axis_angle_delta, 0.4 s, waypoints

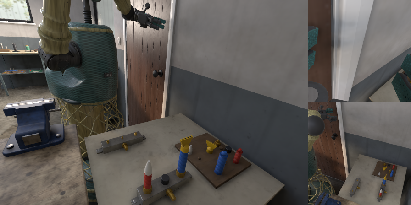R 413 258 493, 90 35 -27, 34 -94 -10, 112. Base. Camera 964 -573 434, -52 75 -41, 81 59 5

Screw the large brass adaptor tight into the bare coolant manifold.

base: 0.7 0.0 -1.5
